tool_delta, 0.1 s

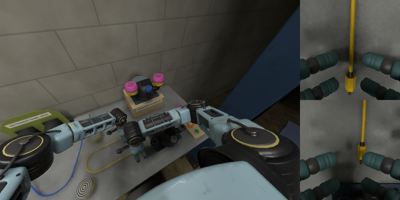R -70 600 181, 0 100 0, -49 0 87, 25, tips 19 -21 109, 19 21 109, -19 21 109, -19 -21 109. L -163 653 292, 0 100 0, -49 0 87, 25, tips 18 21 109, 19 -21 109, -19 -21 109, -19 21 109. Base. Camera 673, 0 73 69, 100 0 0

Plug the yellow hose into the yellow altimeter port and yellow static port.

R500500500500500500499t500500500i500500500r500500500 L499502519500500501500t500501500i500499500m500500500r500500500 B500500500
